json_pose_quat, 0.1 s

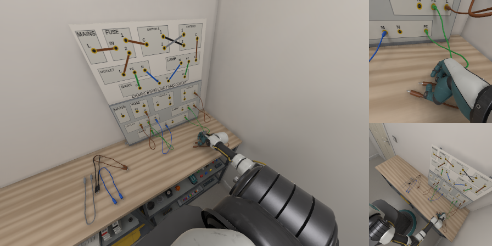R 449 -497 17, 33 42 -85, 79 -61 0, 11, tips 17 28 106, 17 66 108, 6 43 74, -10 40 66, -21 39 59. Base. Head -39 43. Camera 55 -58 750, 57 -45 -68, -62 -78 0
{"arm": {"position": [0.449, -0.497, 0.017], "rotation": [0.122, -0.863, -0.423, -0.250], "gripper": 0.011, "thumb": [0.017, 0.028, 0.106], "index": [0.017, 0.066, 0.108], "middle": [0.006, 0.043, 0.074], "ring": [-0.010, 0.040, 0.066], "little": [-0.021, 0.039, 0.059]}, "base": [0.000, 0.000, 0.000], "head": [-0.672, 0.748]}

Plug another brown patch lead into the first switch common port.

{"arm": {"position": [0.449, -0.499, 0.017], "index": [0.017, 0.066, 0.107]}}
